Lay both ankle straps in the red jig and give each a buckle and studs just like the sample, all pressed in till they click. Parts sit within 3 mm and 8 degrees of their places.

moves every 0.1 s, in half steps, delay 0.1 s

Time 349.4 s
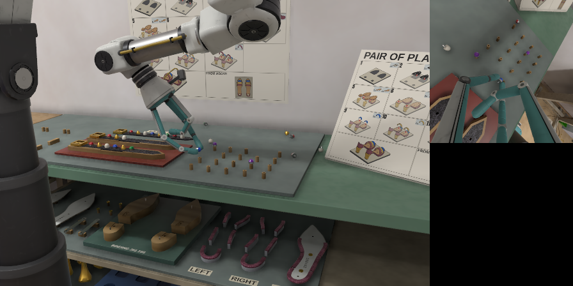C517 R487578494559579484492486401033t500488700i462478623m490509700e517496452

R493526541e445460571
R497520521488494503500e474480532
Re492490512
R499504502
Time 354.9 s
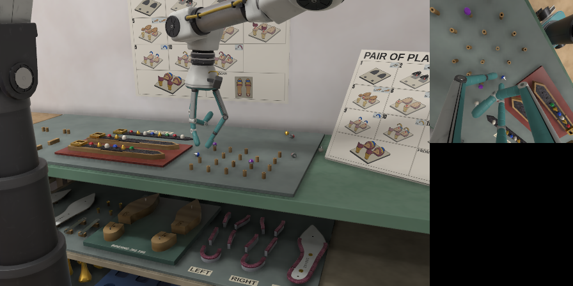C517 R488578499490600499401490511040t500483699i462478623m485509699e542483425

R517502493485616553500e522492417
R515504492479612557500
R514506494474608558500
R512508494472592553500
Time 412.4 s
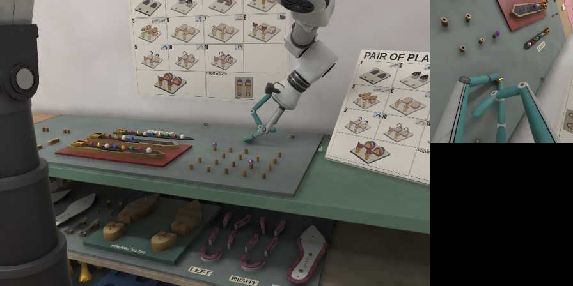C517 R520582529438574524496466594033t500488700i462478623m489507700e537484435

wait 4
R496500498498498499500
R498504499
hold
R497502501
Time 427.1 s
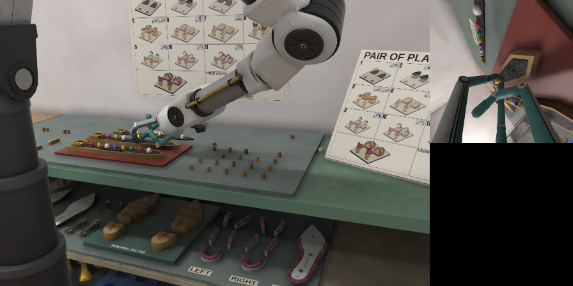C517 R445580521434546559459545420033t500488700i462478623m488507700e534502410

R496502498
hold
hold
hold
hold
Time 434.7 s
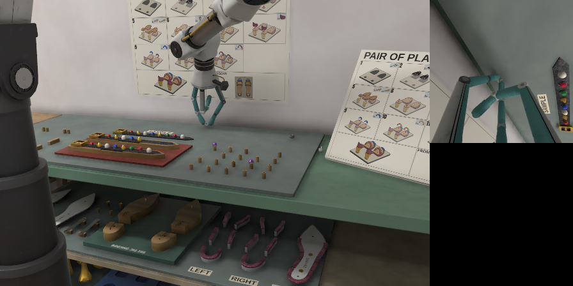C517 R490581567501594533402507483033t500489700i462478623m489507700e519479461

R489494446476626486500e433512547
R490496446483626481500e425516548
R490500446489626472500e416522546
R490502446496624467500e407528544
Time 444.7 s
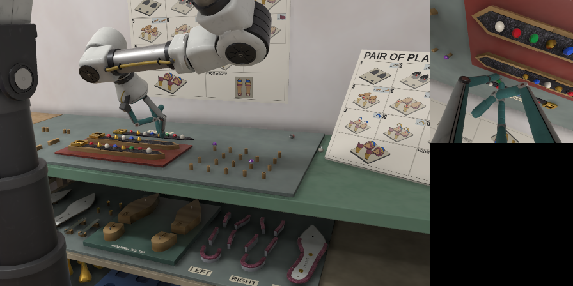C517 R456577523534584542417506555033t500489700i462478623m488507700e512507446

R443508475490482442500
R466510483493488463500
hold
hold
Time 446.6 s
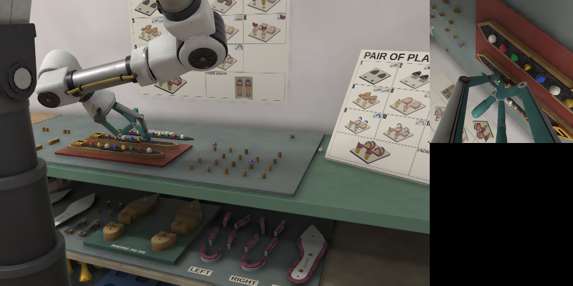C517 R448578518555571544418536545033t500489700i462478623m488507700e492510457

R496504498
R498506499
R498506499
hold
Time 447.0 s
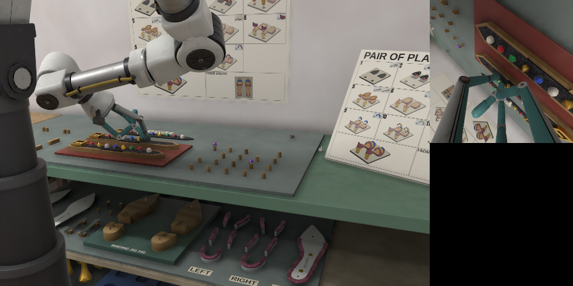C517 R448579518556571543419536546033t500489700i462478623m488507700e491510457

hold
hold
hold
hold
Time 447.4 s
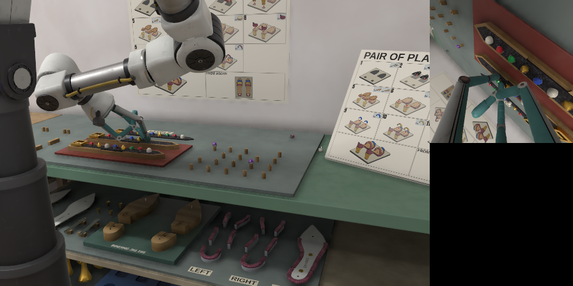C517 R448580518556571544419536546033t500489700i462478623m488506700e491511457

hold
hold
R498502499
hold
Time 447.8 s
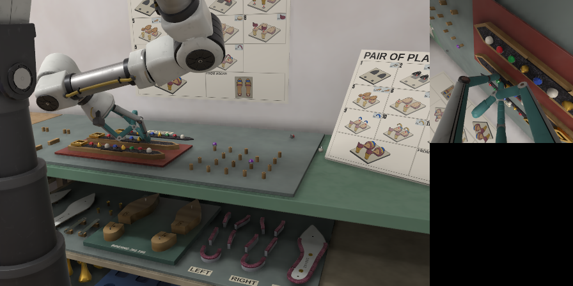C517 R448580518556571544419536546033t500489700i462478623m488506700e491511457

hold
hold
hold
hold
R498498499
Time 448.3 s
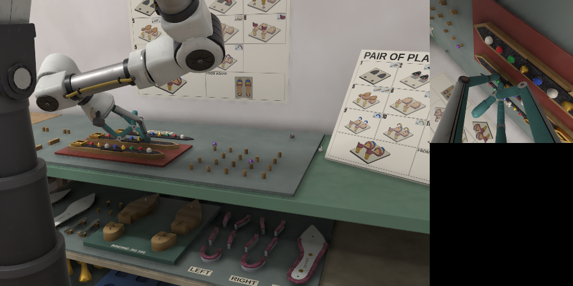C517 R448580518556571544419536546033t500488700i462478623m487506700e491511457

R498496499
R498494499
R500492500
hold
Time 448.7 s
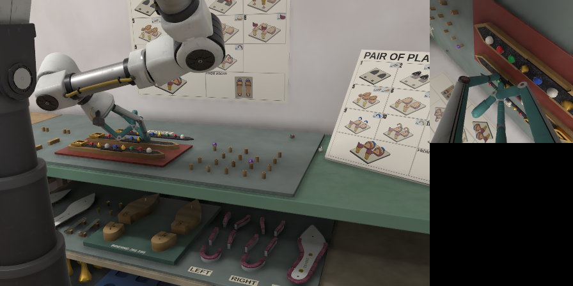C517 R447580518556571543419536546033t500489700i462478623m487506700e491511457

hold
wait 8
R498500499
R498502499
R498504499
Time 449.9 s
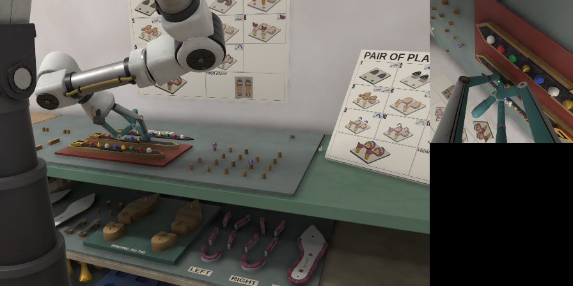C517 R448579518556571543419536546033t500489700i462478623m488507700e491510457

R498506499
hold
hold
hold
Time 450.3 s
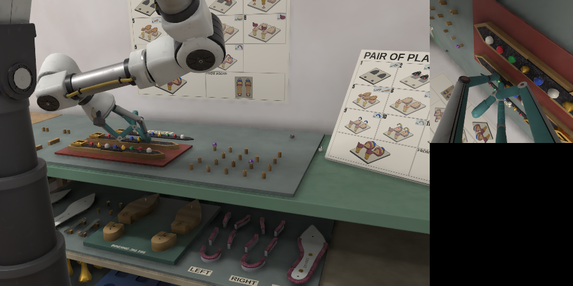C517 R448580518556571543419536546033t500489700i462478623m488507700e491511457

hold
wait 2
Rt500498499m497502500
hold
hold
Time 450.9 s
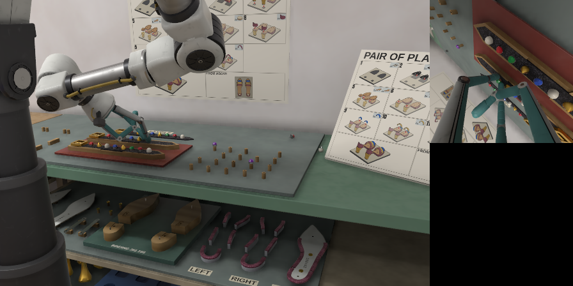C517 R448580518556571543419536546035t500488699i462478623m486508700e491511457

Rt500496501
Rt500495501
hold
hold
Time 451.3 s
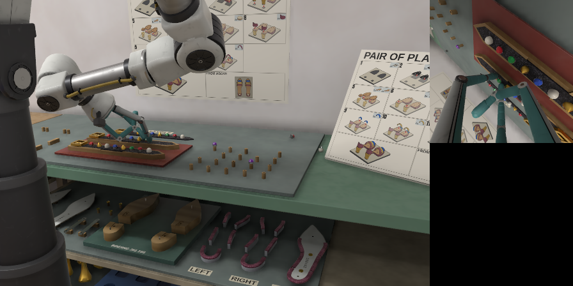C517 R448580518556571543419536546039t500483699i462478623m485508700e491511457

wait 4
R500498500
hold
hold
R498484499
R500474500
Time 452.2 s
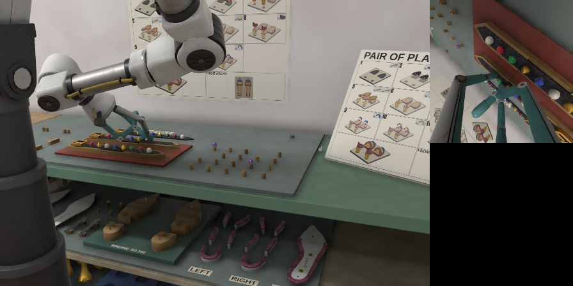C517 R448580518556571543419536546040t500482700i462478623m485508700e491511457

R513470502498502504500
R533474505497504510500
R572478513496508518500
R611482518492512525500e614458462
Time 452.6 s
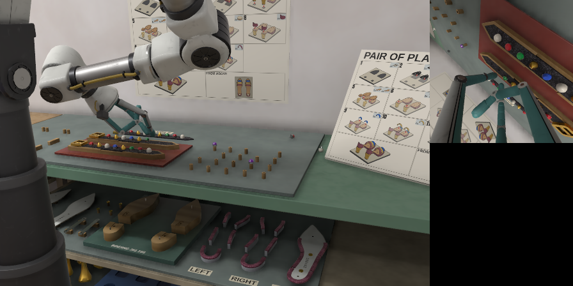C517 R451576519554573542418534546040t500482700i462478623m485508700e494509457

R642486522490514531500e634446447
R659486526488514534500e635438437
R663488526488514534500e625436430
R664488528489514532500e612436430
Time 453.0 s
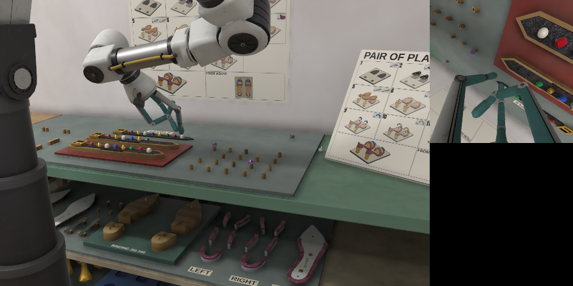C517 R473575522544583534417523551040t500482700i462478623m485508700e513502450

R665492527487516531500e596438435
R666492529488516530500e581440444
R667494528486516529500e566442452
R664494528486516529500e552444465
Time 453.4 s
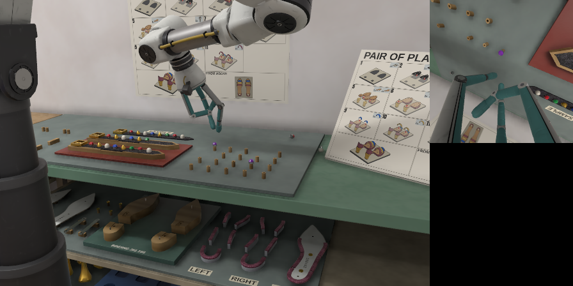C517 R499575527531592524418513556040t500482700i462478623m485509700e529492440

R667494528486516529500
R667496528486518529500
R667496528486518529500
R662498528484518528500
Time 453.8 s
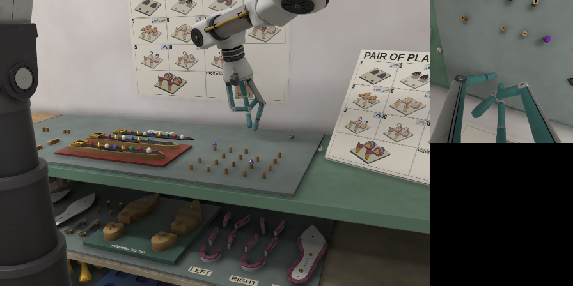C517 R525576531518598513423506563040t500482700i462478623m485508700e537484436

R650500526485516526500
R629502523484516523500
R597502516488512516500
R565502509492508512500
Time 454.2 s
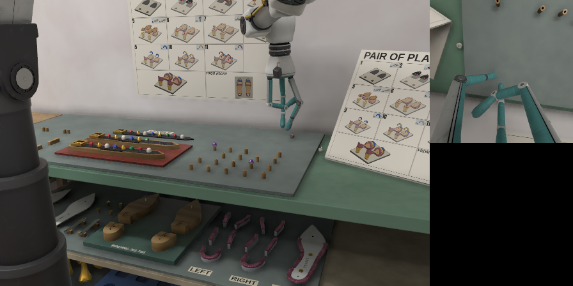C517 R548576535504600503428501570040t500482700i462478623m485508700e535480442

R533502501
hold
hold
hold
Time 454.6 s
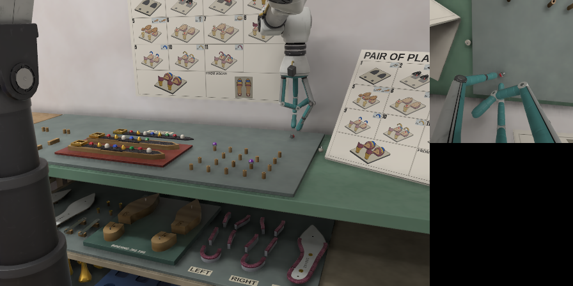C517 R554577536500600500430500571040t500482700i462478623m485508700e530479449

R498496499
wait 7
R497496496
hold
hold
hold
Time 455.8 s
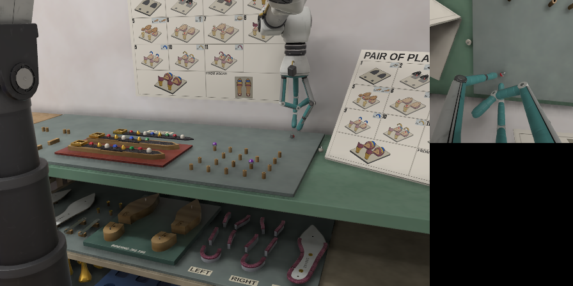C517 R554577536500600500430500571040t500482700i462478623m485508700e530479449

R487510494
R478522491498502499500
R478530491
R485528495
R493522497500500500500
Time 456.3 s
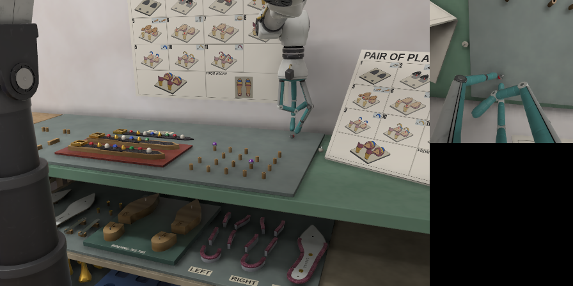C517 R552580535500600500430500572040t500482700i462478623m485508700e530481448

R497516496
hold
hold
hold
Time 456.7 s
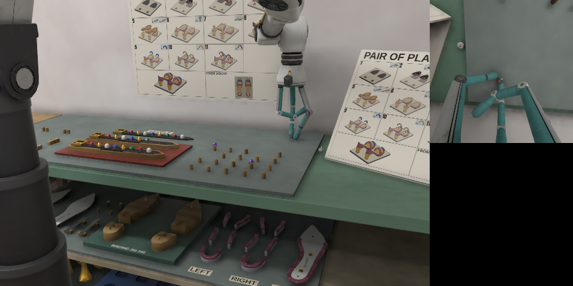C517 R552583535500600500430500572040t500482700i462478623m485508700e529483449

hold
Rt500502501m503498500
hold
Rt500503501m503498500
Rt500504499m504498499
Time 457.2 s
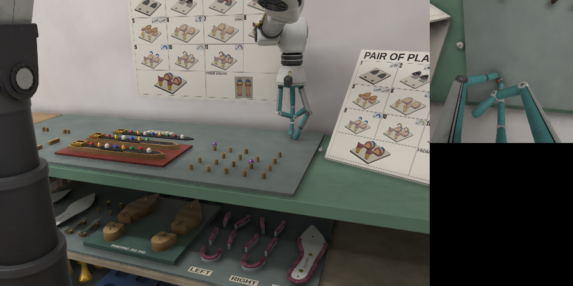C517 R552584535500600500430500572037t500483700i462478623m487507700e529483449

R496496498t500505499
Rt500505499
Rt500505499m504498500
Rt500505498m503497499
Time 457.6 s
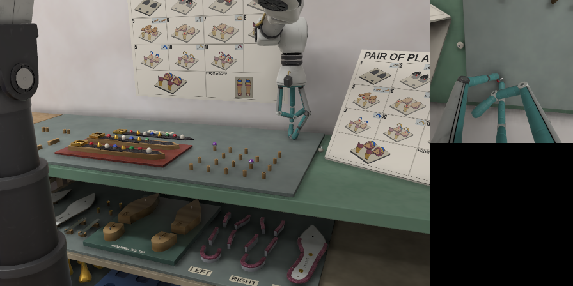C517 R552584535500600500430500572034t500487700i462478623m489507700e529483449

Rt500505498m503495499
Rm503494498
hold
Rt500503500m503494498
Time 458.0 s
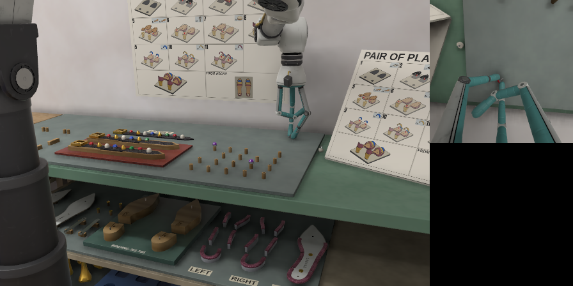C517 R552584535500600500430500572033t500489699i462478623m489508701e529483449

hold
hold
R489488495500512500500
R480478490500528500500
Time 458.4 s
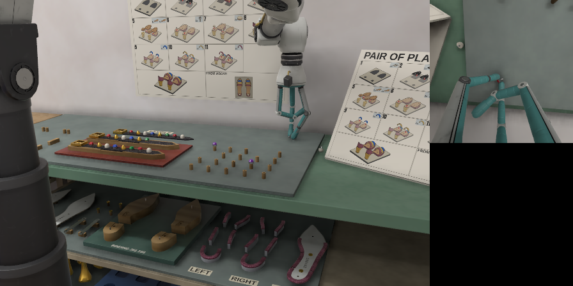C517 R552584535500600500430500572033t500489700i462478623m488507700e529483449

R460474483502558501500e526496470
R442476474501584503500
R424482468503602504500
R417490464503612504500
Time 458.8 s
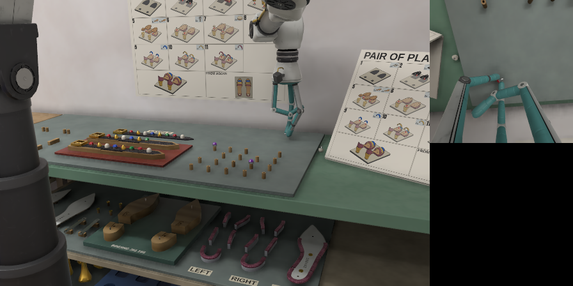C517 R547581533500600500450500587033t500489700i462478623m488507700e532482445

R418498467502610505500
R425506470502602505500
R442512477500580504500e502520477
R459514484501556503500
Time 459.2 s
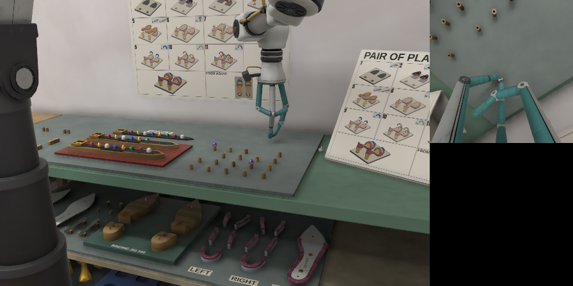C517 R535580528498600502508498600033t500489700i462478623m488507700e535486436

R478512490499532502500
hold
R495500497
hold
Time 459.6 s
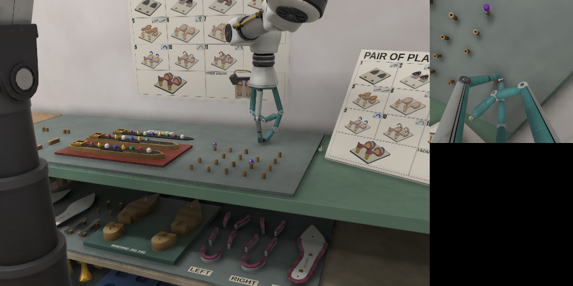C517 R530582526498600503532498595033t500489700i462478623m488507700e535488434

hold
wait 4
R496500498
R496502498
R496504498
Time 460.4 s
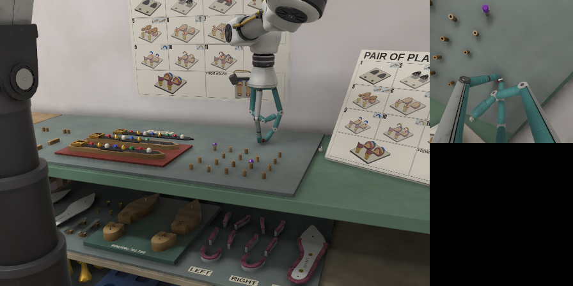C517 R529583526497600502532499595033t500489700i462478623m488507700e535488434

hold
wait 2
R498498499
hold
hold
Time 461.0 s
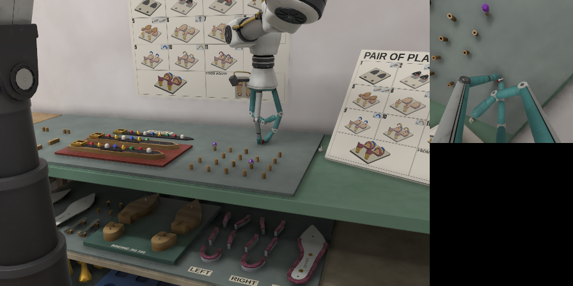C517 R529583526497600502532499595033t500489700i462478623m488507700e535488434

Rt500498499m497502500
hold
hold
Rt500496501
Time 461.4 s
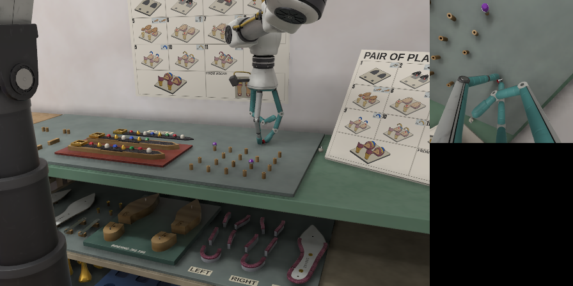C517 R530584526497600502532499595036t500487699i462478623m486508700e535488434

Rt500496500
Rm500500499
Rt500498500
Rt500499500
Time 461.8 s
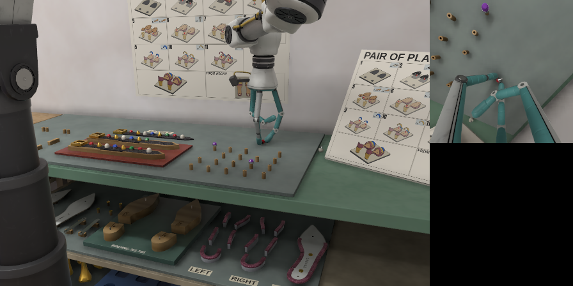C517 R530584526497600502532499595039t500483699i462478623m485509700e535488434

Rm499500500
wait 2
R496488498
R497480496504500502500
R500474491523506516500
R505474485545514531500
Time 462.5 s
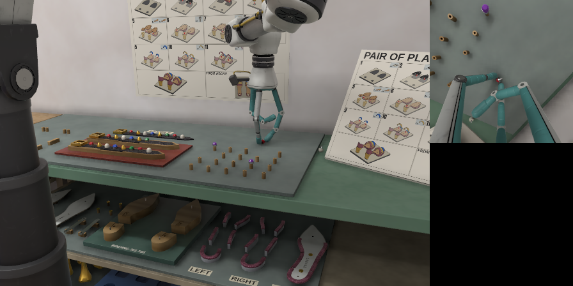C517 R529582526497600503532498595040t500482699i462478623m485509700e535488434

R508482479563518544500
R511488477572520548500
R510496478575522552500
R510502478572522548500
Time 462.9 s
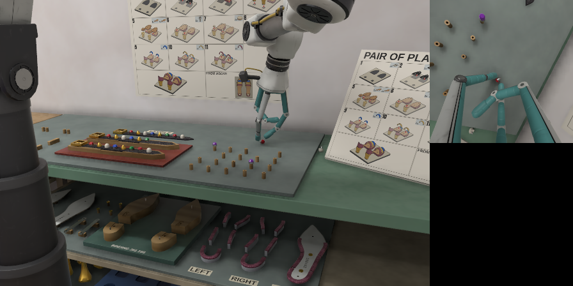C517 R529580525479593530542480589040t500482699i462478623m485509700e543488414

R514506480554518535500
R513510482
R505512494
R497516501
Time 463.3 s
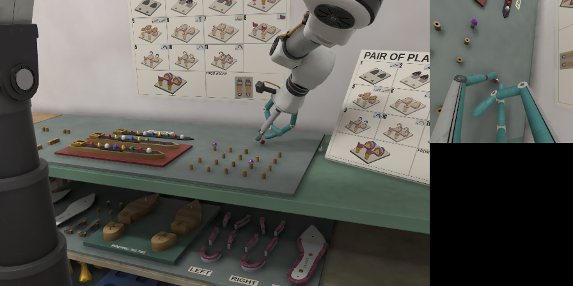C517 R530579524465572560556465575040t500482699i462478623m485509700e544489397

R493514505502500501500
R491510505
hold
R495502502
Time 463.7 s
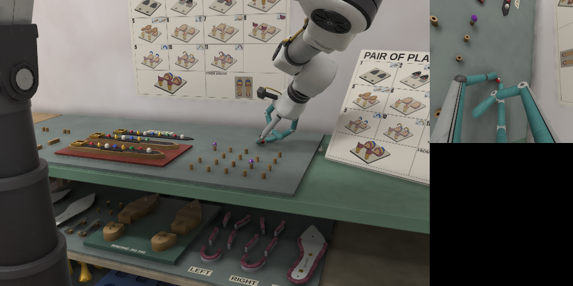C517 R530582524465571561557464574040t500482699i462478623m485509700e543491397

hold
hold
hold
Rt500500501
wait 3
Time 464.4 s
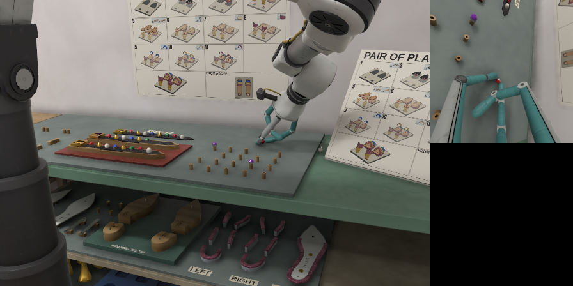C517 R530582525465571561557464574039t500483700i462478623m485509700e543491398

Rt500503500m502499500
Rt500502501
Rt500502501
Rt500503500m503499500
R496498500t500505499m503499500
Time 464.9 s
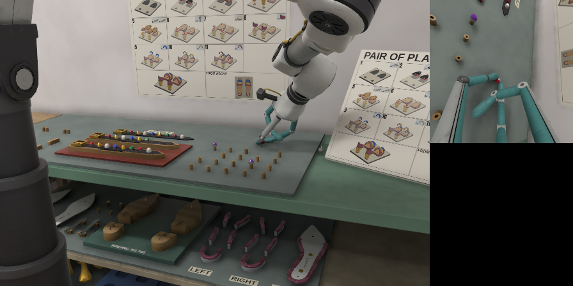C517 R530583525465571561557464574036t500485701i462478623m487508700e543491398

Rt500505498m503498500
hold
Rt500504499m502496500
Rt500503499
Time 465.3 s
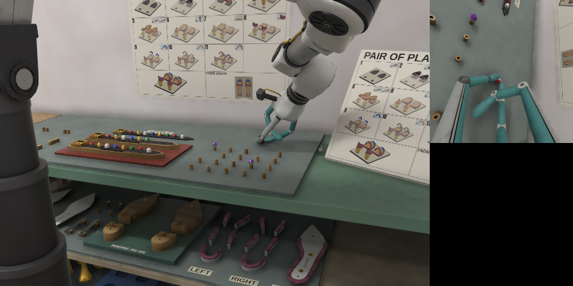C517 R530583525465571561557464574033t500489699i462478623m488508700e543492398

Rm503494498
hold
Rt500502499m504494498
hold
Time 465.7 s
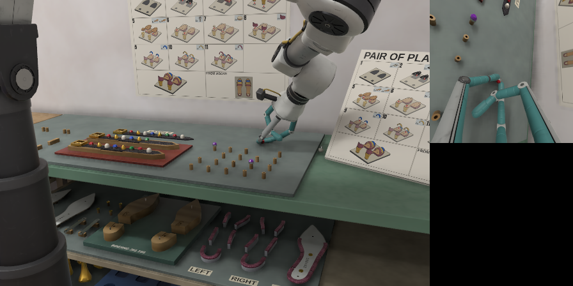C517 R530583525465571561557464574033t500489699i462478623m487507700e543492398

hold
R487488498490504506500e506488510
R473480500478510514500
R445472502457520524500
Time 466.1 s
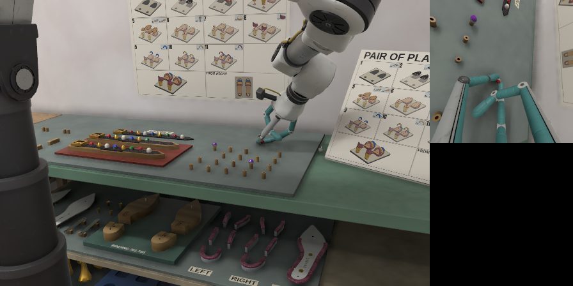C517 R529582525464571560558467574033t500489699i462478623m487506700e543491398

R419472503440530531500
R395472505428538534500
R385476504421542535500
R376480504418544531500
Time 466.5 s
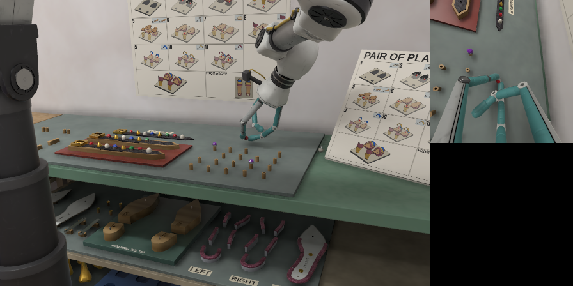C517 R517579524460581542573501569033t500489699i462478623m487506700e544489405

R374482503415546528500
R372486502415546523500
R371486504415548519500
R370492502414546512500e441506627
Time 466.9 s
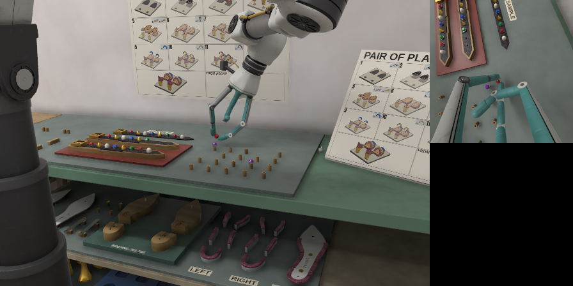C517 R496577522453587513584539539033t500489699i462478623m487506700e539491421

R369494503414546507500
R372496502412546502500
R374500503413544500500
R383504503418540496500
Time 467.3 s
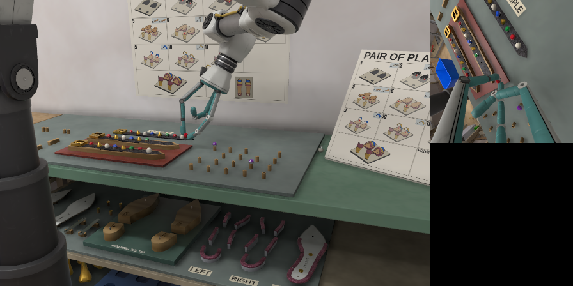C517 R476577521449585484586551495033t500489699i462478623m487506700e528493441

R396508503424536492500
R421510502442526492500
R445510500459518493500
R470508497478510496500
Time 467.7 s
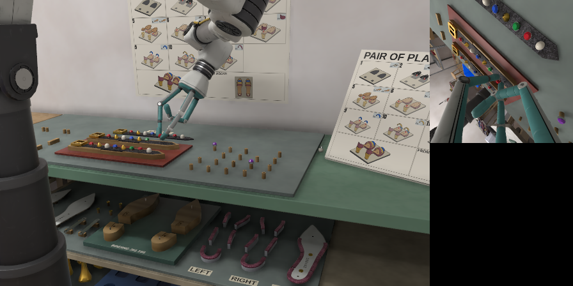C517 R460578520447575461583538460033t500489699i462478623m487506700e510494459

hold
R495500497
hold
hold
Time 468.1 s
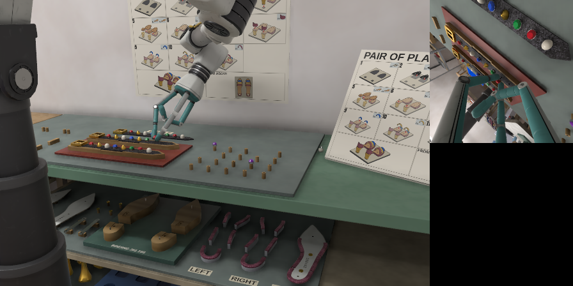C517 R458579519447573458583534455033t500489699i462478623m487506700e505494463

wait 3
R498498499
R498500499
R498502499
R498504499
R496504498
